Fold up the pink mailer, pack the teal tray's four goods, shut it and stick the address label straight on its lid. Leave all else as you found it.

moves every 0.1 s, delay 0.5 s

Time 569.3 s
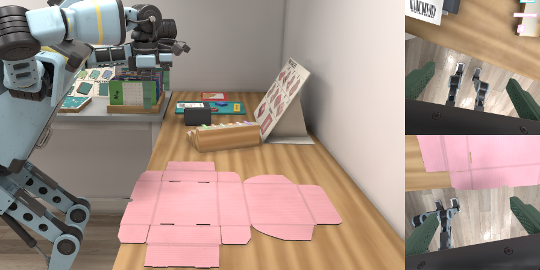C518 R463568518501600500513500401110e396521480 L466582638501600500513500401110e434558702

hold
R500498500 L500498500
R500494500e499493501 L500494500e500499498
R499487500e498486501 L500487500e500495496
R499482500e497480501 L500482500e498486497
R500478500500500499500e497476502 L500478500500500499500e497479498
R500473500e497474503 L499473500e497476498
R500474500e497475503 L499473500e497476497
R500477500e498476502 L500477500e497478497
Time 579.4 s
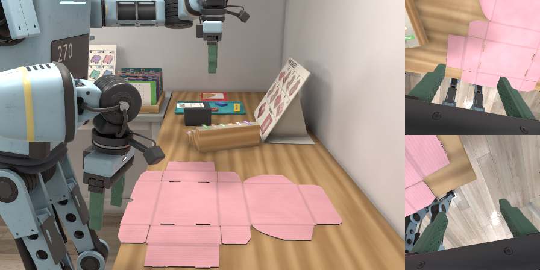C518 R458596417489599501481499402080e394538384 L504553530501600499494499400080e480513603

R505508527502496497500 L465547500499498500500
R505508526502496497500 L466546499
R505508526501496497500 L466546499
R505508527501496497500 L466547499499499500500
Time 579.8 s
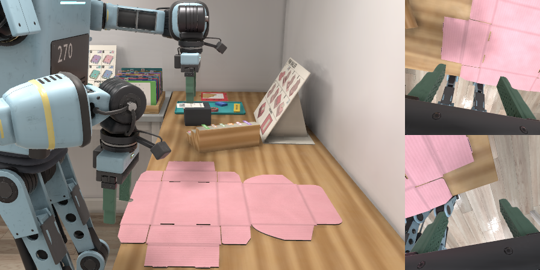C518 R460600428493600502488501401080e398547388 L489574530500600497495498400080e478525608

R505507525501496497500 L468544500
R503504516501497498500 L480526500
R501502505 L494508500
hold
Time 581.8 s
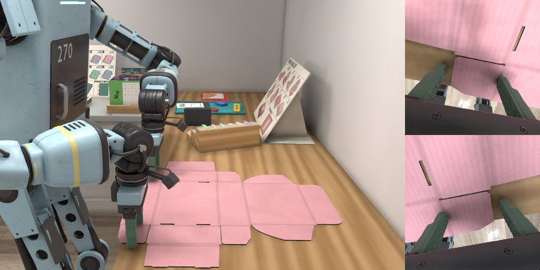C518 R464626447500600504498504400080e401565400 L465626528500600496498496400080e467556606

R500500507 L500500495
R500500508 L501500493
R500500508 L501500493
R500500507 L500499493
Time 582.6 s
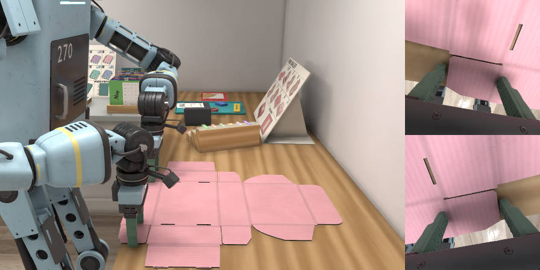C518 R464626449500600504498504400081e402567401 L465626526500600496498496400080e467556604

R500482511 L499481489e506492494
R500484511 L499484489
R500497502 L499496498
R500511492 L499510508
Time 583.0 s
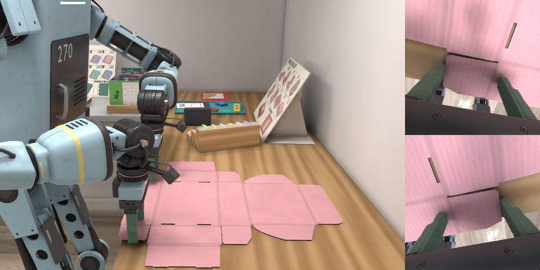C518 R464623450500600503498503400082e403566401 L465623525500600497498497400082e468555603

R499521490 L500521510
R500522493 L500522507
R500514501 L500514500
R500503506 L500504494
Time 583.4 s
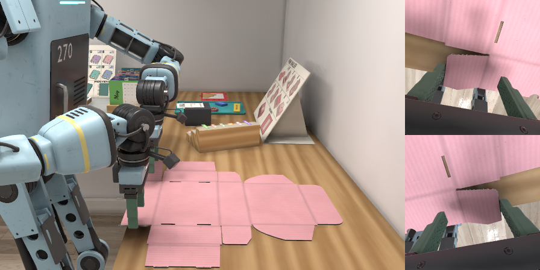C518 R464617452500600503498503400081e404566401 L465617523500600497498497400081e470552602

R500494506 L500494493
R500488507 L500488493
R500483511 L500483489
R500481515 L500480485
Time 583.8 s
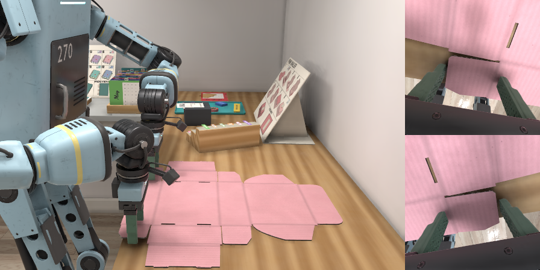C518 R464625449500600505498505400080e402567401 L465625526500600496498496400080e467556604

R500482519 L500481480
R500485521 L500484477e507493482
R500488523 L500488476
R501490521 L500489479
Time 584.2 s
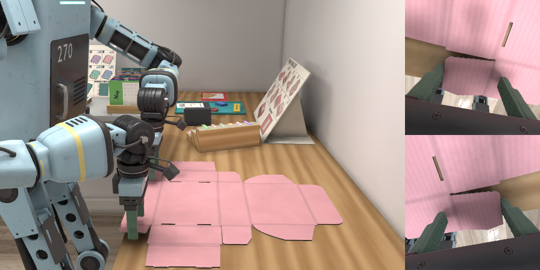C518 R464621451500600503498503400082e404567402 L465621524500600497498497400082e469555602

R500494513 L500493487
R500497505
hold
R500500500
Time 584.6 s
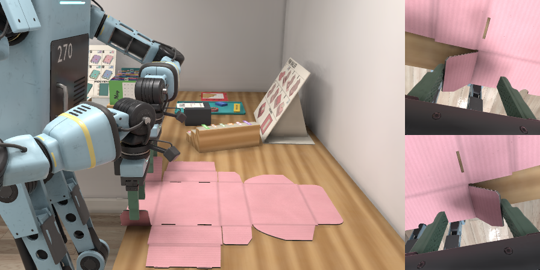C518 R464614459500600504498504400080e408569405 L465614515500600497498497400080e471552594

R500500499500500500460 L499500500499500500460
R500500499502500500460 L499500501498500500460
R500500498505500500460 L500499502496500500460
R500500498506500500460 L500500503495500500460
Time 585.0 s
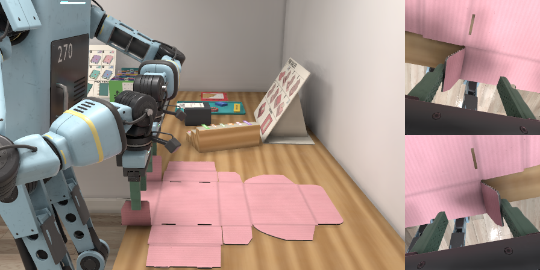C518 R464612463500600504498504400080e410570407 L465612512500600496498496400080e472551592

R500499499506500500469 L500500502494500500469
R500500503509500500500 L500501497491500500500
R500502507512500500500 L500502492488500500500
R499505512514500500500 L500504488485500500500
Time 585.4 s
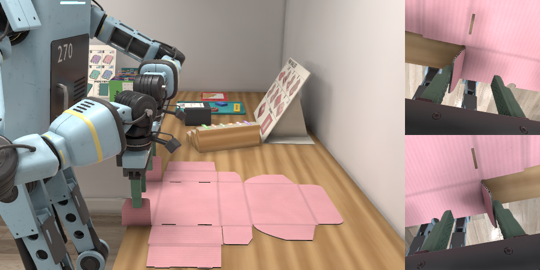C518 R464612462500600508498508400046e409570406 L465612513500600493498493400046e471552594

R499507515516500500500 L500506486484500500500
R500510516515500500500 L500510485486500500500
R500513515511500500500 L500513484489500500500
R500518514506500500500 L500519485493500500500
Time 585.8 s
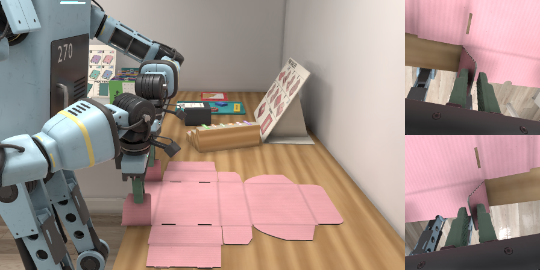C518 R464612463500598521498521402015e405569404 L465612512500598480498480402015e469554600

R500521511 L499523489e495509493
R500520507 L499523494
R500514504500500500500 L500516497
R500499501 L500499499
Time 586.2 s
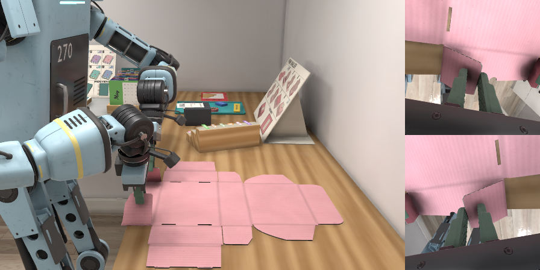C518 R464615470501591540498540409018e400571405 L465615505500592460498460408019e465559604

R500485500 L500486501
R502473497497500500500 L501473502503500500500
R501467493493500500500 L501467506507500500500
R500463486488500500500 L500462513512500500500
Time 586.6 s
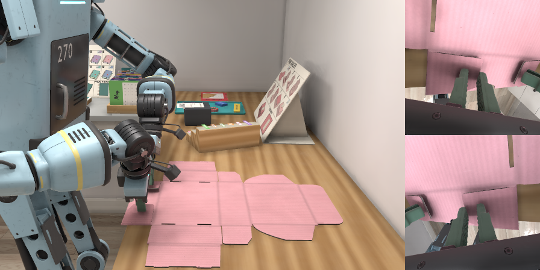C518 R464623473501591542498542409015e399574408 L465623502500591458498458409015e463562601

R500462482486500500500 L500461518515500500500e519471492
R500476487490500500500 L500475513510501500500e514478494
R500492495 L500492505
L499500501501500501500
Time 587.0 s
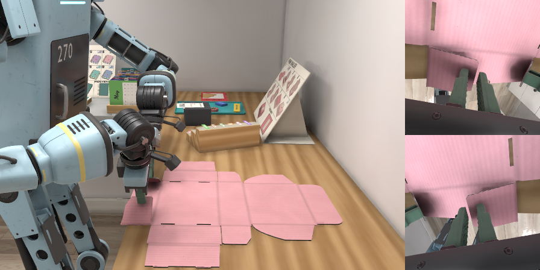C518 R465613472501593538498538407015e402571406 L465613503500593462498462407015e466558601

hold
R500500500
hold
R508499498499500501540 L508499503502500500540
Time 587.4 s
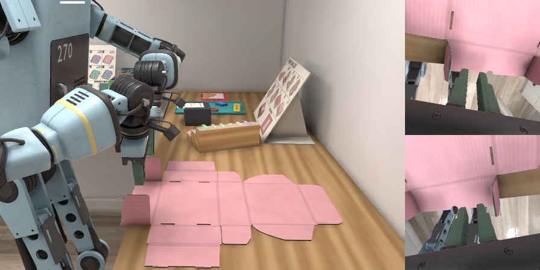C518 R464602467501597524498524403015e408567404 L465603508500597475498475403015e472550599

R527496491496500501540 L527496509504500500540
R544493485493500500540 L544493515506500500540
R550494482492500500540e537490510 L550494518507500500540
R549498481493500500528e536483506 L549497518507500500535
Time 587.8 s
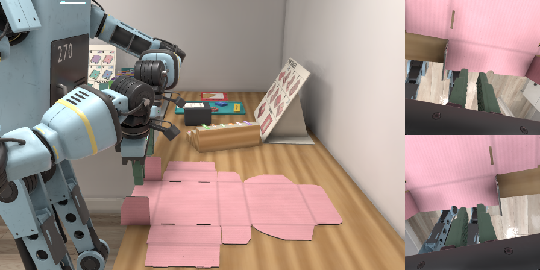C518 R464602467501597524498524403015e408567404 L465602508500597476498476403015e472550599

R548501479494500500500e531484507 L548501520506500500500
R547504478495500499500e528489511 L547505521506500500500
R547507478495500499500 L548507522505500500500
R546513479495500500500 L546512520504500500500
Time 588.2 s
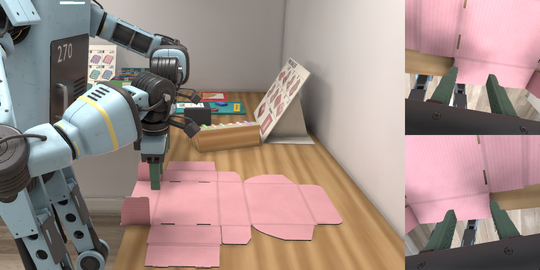C518 R480600461500599516498516401067e420565407 L481600513500599484498484401059e474544600

R544520483496500499500 L544519516503500499500
R536529488 L536529511502500499500
R524536493 L524536507
R513537498 L513537503e496512485
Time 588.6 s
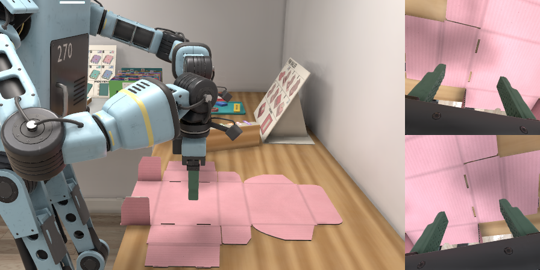C518 R501602451500600508498508400080e434560411 L502602522499600493498493400080e476540599

R505534501 L505534499
R501528502 L501528498
R499522502 L499521498
R499514502 L499512497
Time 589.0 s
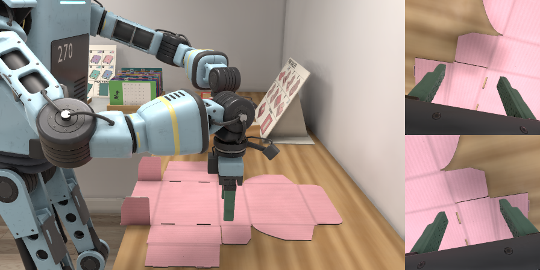C518 R516613445499600505498505400080e443559420 L517613527499600496498496400080e475543593

L500505499
hold
hold
R501501502 L500501499
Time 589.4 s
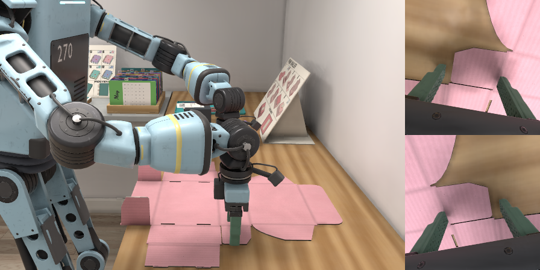C518 R518625446500600505498505400080e443562425 L519625527500600496498496400080e473548587

R501500503 L501500497
R502499505 L501499495
R501499507 L501499493
R501500507 L501499493
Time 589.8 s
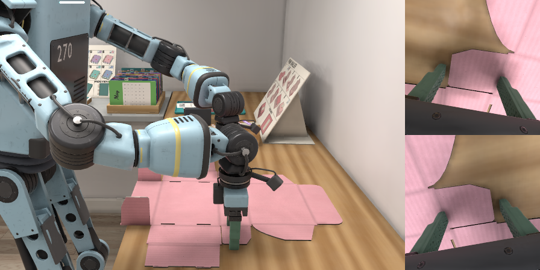C518 R518626446501600504498504400080e443562425 L519626527500600496498496400080e473548587

R500500506 L500499494
R500496506 L499495495
R500491506 L499490494
R500486507 L500486493
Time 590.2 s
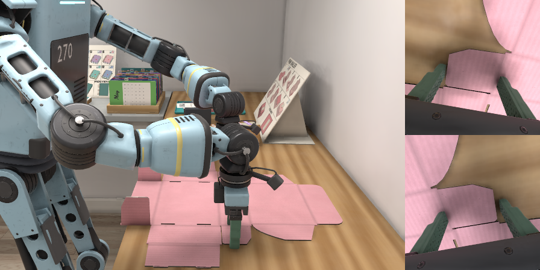C518 R518626448500600505498505400080e444562426 L519626525500600496498496400080e473548585

R500483509 L499483491
R500482512 L499481488
R500484512 L499484488
R500497503 L499497497
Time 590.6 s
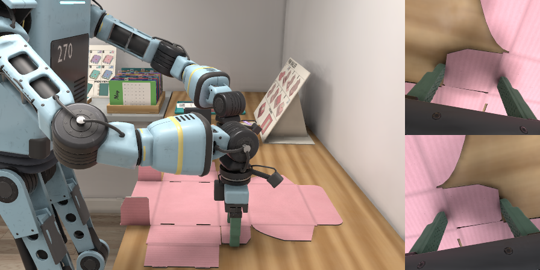C518 R518624449500600504498504400082e444562426 L519624524500600497498497400081e473548584

R500512492 L499511507
R500522490 L499521510
R501521493 L501521507e497507501
R500514501500500500500 L500514499
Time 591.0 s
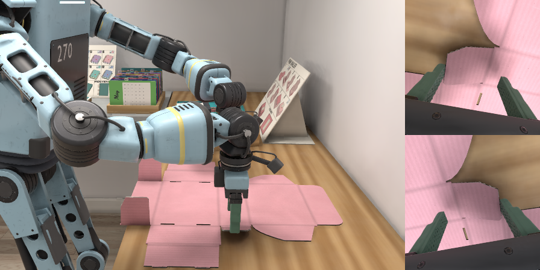C518 R518617451500600503497503400082e445560425 L519617522500600497498497400081e474544584

R499504506 L500504493
R500495507 L500494493
R500489506 L500488494
R500483508 L500483492
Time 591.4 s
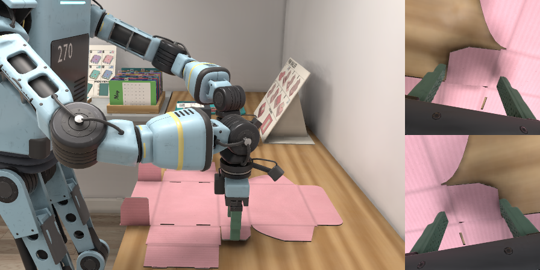C518 R518624448500600505498505400080e444562426 L519624525500600496498496400080e473548586

R500481511 L500482489
R500482514 L500482485
R500484517 L500484483
R501486519 L500486481
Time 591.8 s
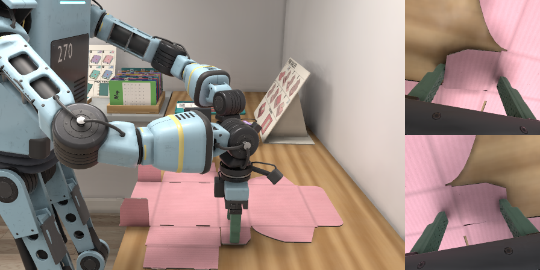C518 R518623451500600504498504400080e444562426 L519623522500600496498496400080e474547584

R500489519 L500490481
R500494513 L500494488
L500498496
hold
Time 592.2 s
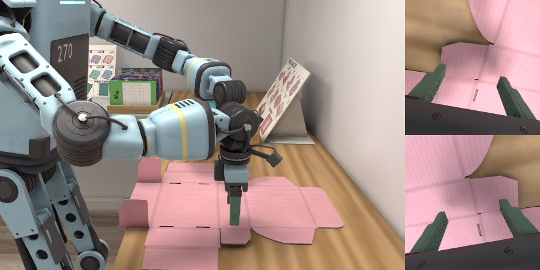C518 R518615457500600505498505400080e446561427 L519615516500600496498496400080e475543580

hold
R500500498502500500460 L500500501498500500460
R500500497505500500460 L500499502495500500460
R500500498506500500460 L500499503494500500460
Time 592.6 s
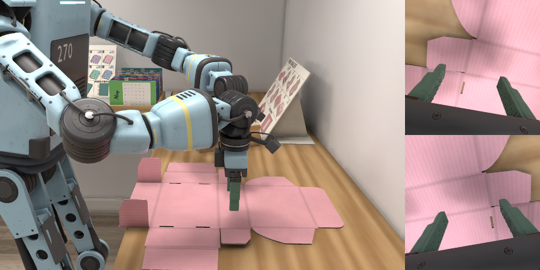C518 R518612462500600504498504400080e447561430 L519612511500600496498496400080e475542575

R499499499506500500460 L500500502494500500460
R499500503509500500465 L499501497491500500468e500503513
R500502508512500500500 L499502492488500500500
R501504512514500500500 L500504489486500500500
R500507515516500500500 L500507486484500501500
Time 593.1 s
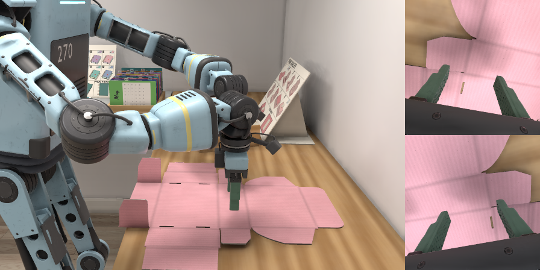C518 R518612461500600509498509400058e446561428 L519612512500600491498491400054e475543579

R500510516514500500500 L500510485486500500500
R500513516511500500500 L500513484489499500500
R500516514507500500500 L500516485493500500500
R500518511 L500518489
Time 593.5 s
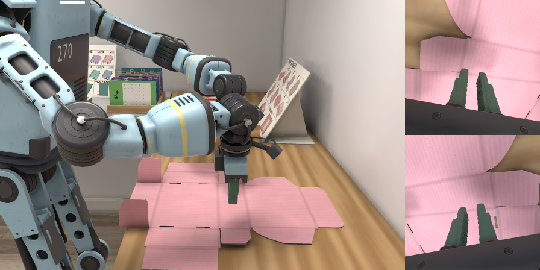C518 R518612463501597524498524403016e444563428 L519612510500597477498477403015e474546585

R499518507 L500517492
R499514504 L500514496
R500499501 L500499499
R501482499 L500483501
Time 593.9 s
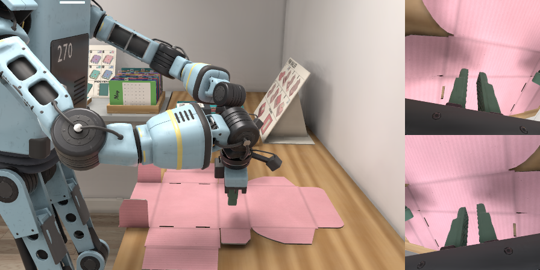C518 R519617470501591541498541409016e443566431 L519617503499591459498459409015e471552584

R501471496496500500500 L501472504503500500500
R500468494493500500500 L500468507507500500500e512479508
R500463486488500500500 L500463513512500500500
R500462481486500500500 L500462519515500500500
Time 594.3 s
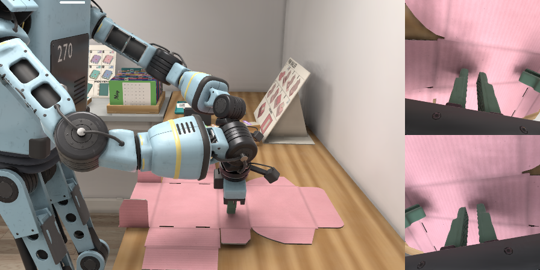C518 R518623473501590543498543410016e443567433 L518623500499591458498458409015e470554580

R500475486490500500500 L500474513510500500500
hold
R500500500 L500500501501500501500
hold
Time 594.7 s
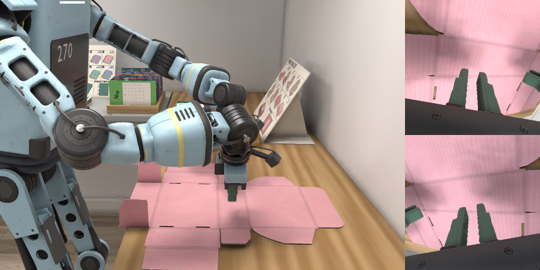C518 R519611471501593536498536407016e445563429 L519611502499593464498464407015e474545584

L500499500
hold
hold
R499501501
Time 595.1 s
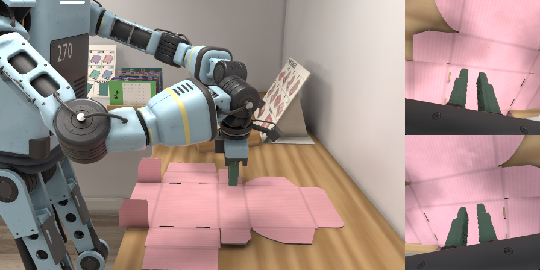C518 R518602466501597524498524403016e446560427 L519602507500597476498476403015e476541584

hold
hold
hold
R500500477493501500540 L500501515507500500540
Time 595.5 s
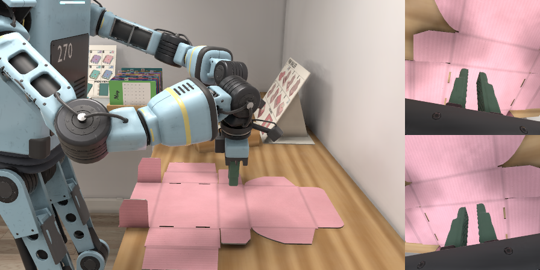C518 R518602466501597524498524403016e446560427 L519602507499597476498476403015e476541584

R500501456487501500540 L500502530513501500540
R500503452487501500540 L501504533513501500540
R499509459489501501540 L501509528511501500540
R499519474493500500531 L500519519507500500529
R500529487 L500529511
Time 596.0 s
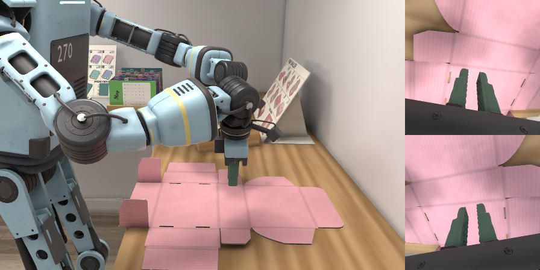C518 R518602465501597523498523403016e446560426 L519602508499597477498477403015e476540585

R499534494 L500534507e496513498
R500533495500500500500 L500533505e496512496
R500529496 L500529504
R500525497 L500525503
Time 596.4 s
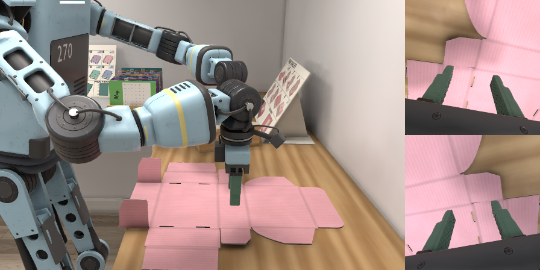C518 R518605446500600505496505400071e444558421 L519605520500600495497495400072e476540587

R500519500 L500519501
R500513502 L500514499
R500507501 L500507499
L500503499
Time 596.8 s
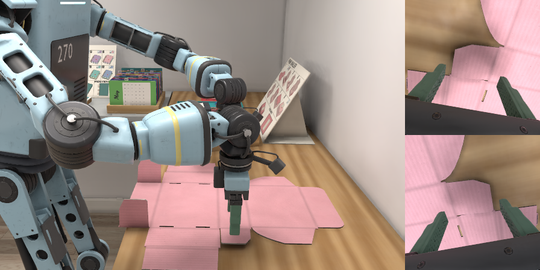C518 R518619443500600505497505400081e442561423 L519619524500600496497496400080e474546586

hold
hold
R500501502 L500502498
R500500503 L500500497
